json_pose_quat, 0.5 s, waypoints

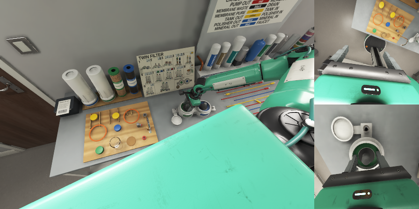R 422 -404 54, 4 16 -99, 98 -21 0, 58. L 403 298 549, 0 0 -100, 0 -100 0, 110. Base. Head -25 57. Camera 117 -31 749, 49 -24 -84, -43 -90 0
{"right": {"position": [0.422, -0.404, 0.054], "rotation": [0.051, -0.775, -0.627, -0.064], "gripper": 0.058}, "left": {"position": [0.403, 0.298, 0.549], "rotation": [0.000, -1.000, -0.001, 0.001], "gripper": 0.110}, "base": [0.000, 0.000, 0.000], "head": [-0.444, 0.989]}

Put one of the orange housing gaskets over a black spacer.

{"right": {"position": [0.422, -0.401, 0.066], "rotation": [0.051, -0.775, -0.627, -0.065], "gripper": 0.056}, "left": {"position": [0.403, 0.297, 0.549]}, "head": [-0.443, 0.988]}
